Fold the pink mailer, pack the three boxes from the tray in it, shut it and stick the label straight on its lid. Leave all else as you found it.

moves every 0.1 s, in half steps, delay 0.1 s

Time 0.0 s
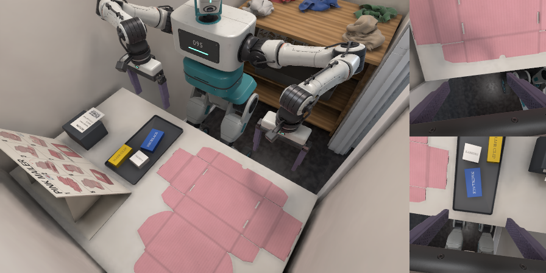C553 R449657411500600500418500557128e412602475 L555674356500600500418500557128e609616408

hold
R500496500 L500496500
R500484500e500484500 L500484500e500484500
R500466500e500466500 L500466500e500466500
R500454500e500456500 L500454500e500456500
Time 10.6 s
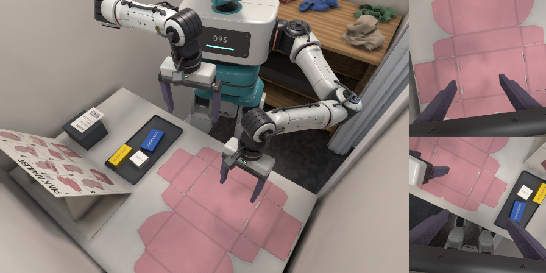C553 R490633369500600500405500531128e435579420 L522673327489598486419500559095e594627369

R480536483496506502460 L498536501
R458572463491512504460 L499574503
R449586457491514504460 L496590502
R449582457491514504460e474530496 L496586502
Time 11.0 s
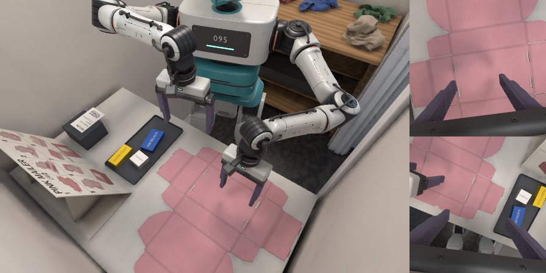C553 R482645363498600495407500537103e430584419 L521686327490598486419500559095e595633370

R450582458490514507460 L499572503
R451582458490514507460 L501558502
R451582458491512504460 L500546500
R450582458489514505460 L498538501
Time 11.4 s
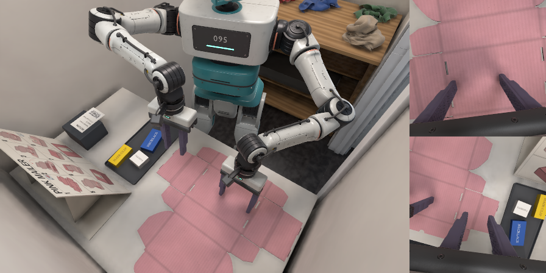C553 R471664354493599489412499547024e426592417 L521698328489598486419500559095e595639371

R450582458489514505476e489532494 L498532501
R450586454491514504500
R449586452491514504500 L500532500
R454578459491512504500
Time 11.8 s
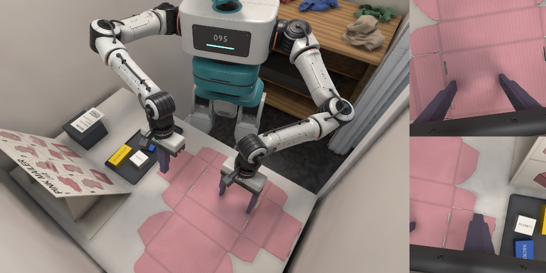C553 R460682345488598483417500556000e424601415 L521698328489598485419500559095e595639371

R471546473493506503500
R488516488
hold
hold
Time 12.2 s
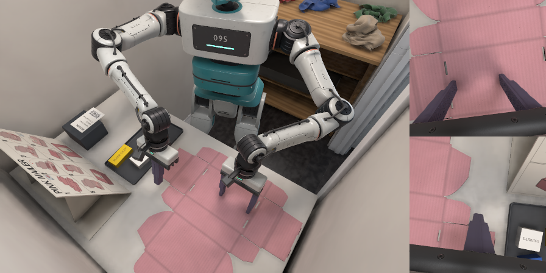C553 R456688342486597480419501558000e424604415 L521698328489598485419500559095e595639371

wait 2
R500504496
R501504493
hold
R499504494
hold
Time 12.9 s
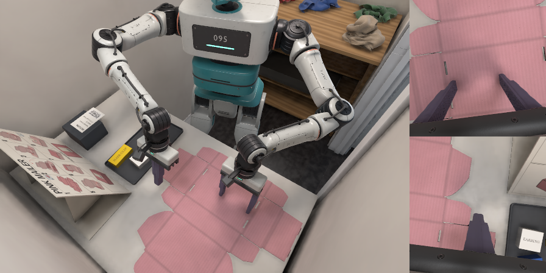C553 R457688342486597480419501558000e424604414 L521698328489598485419500559095e595639371

hold
R501534497
R501564497e509524490
R500558496
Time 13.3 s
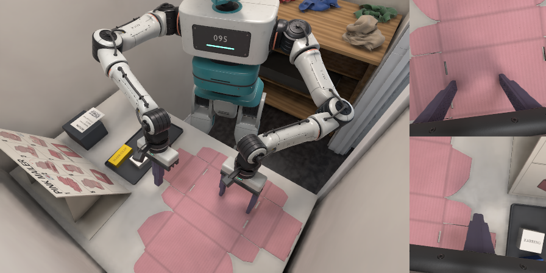C553 R457693342486597480419501558000e425607413 L521698328489598485419500559095e595639371

R503534492
R509518490500502500500
R513508486
R515506485
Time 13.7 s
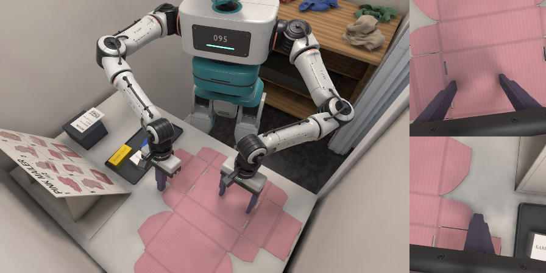C553 R458698341485597480419500559000e427609412 L521698328489598485419500559095e595639371

R511504489
R508496492
R508486492
R511474489
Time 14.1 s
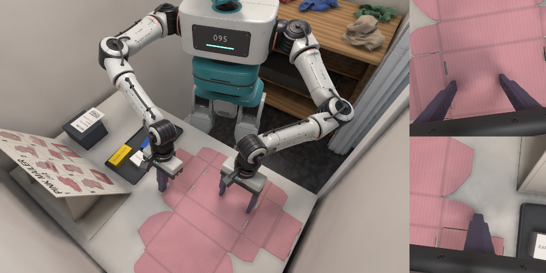C553 R458698340485597481420499559000e428609411 L521698328489598485419500559095e595639371

R514468487
R518466486
R523466483
R528468479
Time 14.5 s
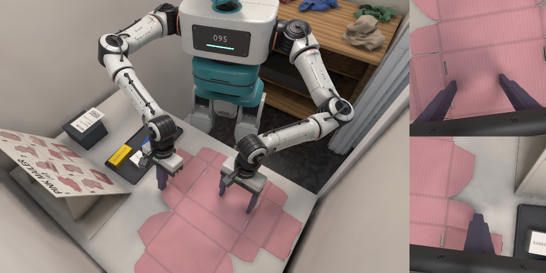C553 R460690339485597480420499559000e430606411 L521698328489598485419500558095e595639371

R533472475
R538482471
R542492467498498494500e536498487
R546504465493500490500
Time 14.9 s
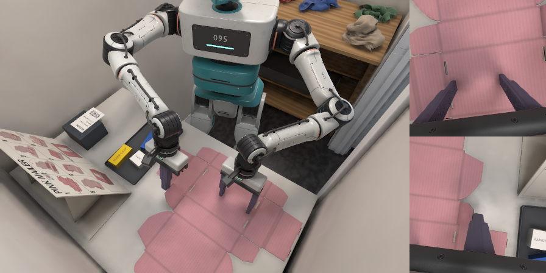C553 R467684334486597480419500559000e437605408 L521698328489598485419500558095e595639371

R547508462490500487500
R545518463488500483500
R543526464488500481500
R536536467488500481500
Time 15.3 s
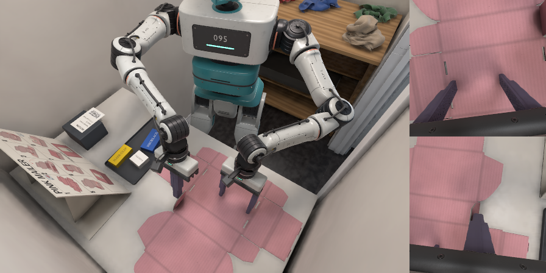C553 R477686327496596473420513559000e439609407 L521698328489598485419500558095e595639371

R529540472488500483500
R522542480490500487500
R515540485491500489500
R509532490494500492500
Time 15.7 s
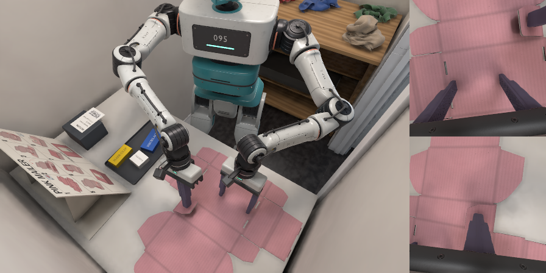C553 R483694322507593465422527557000e437616407 L521698328489598485419500558095e595639371

R504524494e495508504
R502520495499498498500e500504500
R502516495e504500498
R496496500507500506500e510492498 L498532501502502499500
